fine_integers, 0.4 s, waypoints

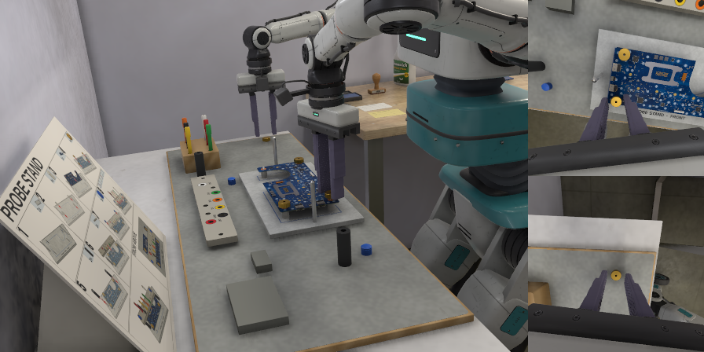R 417 -440 44, 0 0 -100, -100 1 0, 36. L 351 96 67, 0 0 -100, 40 -92 0, 32. Base. Camera 550 1031 461, -7 -93 -35, -99 11 -9
41657,-43964,4421,-22127,22245,41,3630,35132,9644,6678,30761,6380,23,3171,0,0,0

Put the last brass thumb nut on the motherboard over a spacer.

41615,-43979,2947,-22130,22255,52,30,35130,9641,6706,30763,6378,23,3171,-6,-1,-5
